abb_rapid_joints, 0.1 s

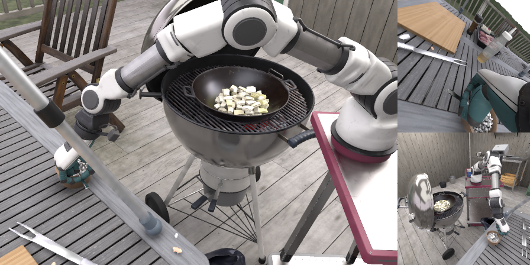R joints -15 58 -16 76 49 28 -62, 1013 14 790, -12 -12 -99, 85 50 -16, 0, tips 18 37 106, 19 52 108, 7 44 69, -10 41 62. Camera 738 741 1508, -2 -80 -60, -100 -1 5
MoveAbsJ [-15.3,57.7,-16.4,76.0,49.4,28.4,-62.2], vmax, fine, tool0;
g_MoveTo 0.0;
Set_thumb [17.8,37.3,106.5];
Set_index [19.0,52.1,107.9];
Set_middle [6.6,43.7,69.4];
Set_ring [-10.1,41.1,62.4];

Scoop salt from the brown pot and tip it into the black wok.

MoveAbsJ [-19.0,56.5,-18.6,79.1,48.1,23.2,-61.4], vmax, fine, tool0;
Set_thumb [18.6,41.8,104.1];
Set_index [19.1,50.0,107.7];
Set_middle [6.5,44.0,69.0];
Set_ring [-10.1,41.1,62.5];
